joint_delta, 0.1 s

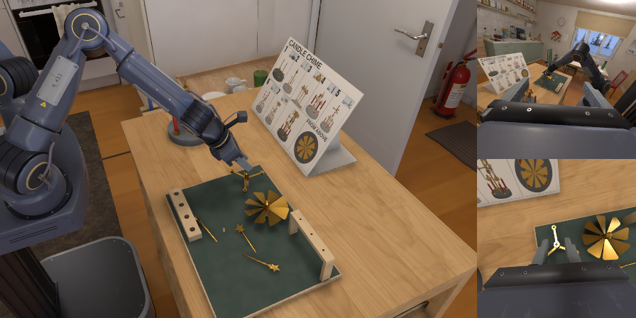R joints -41 65 -71 100 -91 -30 -66, 604 -285 102, 56 -7 -83, -12 -99 0, 32. L joints -41 -33 -68 101 37 93 92, 286 294 459, 35 -93 -9, -92 -36 13, 110. Torso joints 577. Base. Camera 260 -1010 827, 30 68 -66, 91 -42 -1

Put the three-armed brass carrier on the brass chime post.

R504501508502513506486500 L498501500500500500499500 B500500500
